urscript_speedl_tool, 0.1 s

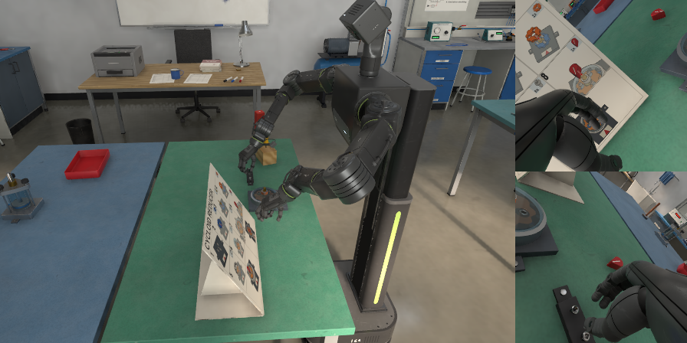R -42 804 1357, 0 100 0, -82 0 -57, 20, tips 13 23 105, 20 55 105, 5 55 105, -8 34 56, -18 33 50. L 45 765 964, 0 100 0, 99 0 -11, 42, tips 12 -12 104, 20 -67 105, 5 -67 105, -8 -34 55, -18 -33 50. Base. Camera 854, 0 51 86, 100 0 0

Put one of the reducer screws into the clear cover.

speedl(in_tool([0.036, -0.005, 0.044, 0.00, 0.00, 0.00]), a=5) # right
rq_move(194) # right
set_thumb([0.000, 0.000, 0.000]) # right
set_index([0.000, 0.000, 0.000]) # right
set_middle([0.000, 0.000, 0.000]) # right
set_ring([0.000, 0.000, 0.000]) # right
set_little([0.000, 0.000, 0.000]) # right
speedl(in_tool([0.000, 0.000, 0.000, 0.00, 0.00, 0.00]), a=5) # left
rq_move(121) # left
set_thumb([0.000, 0.000, 0.000]) # left
set_index([0.000, 0.000, 0.000]) # left
set_middle([0.000, 0.000, 0.000]) # left
set_ring([0.000, 0.000, 0.000]) # left
set_little([0.000, 0.000, 0.000]) # left
set_base([0.000, 0.000, 0.00])
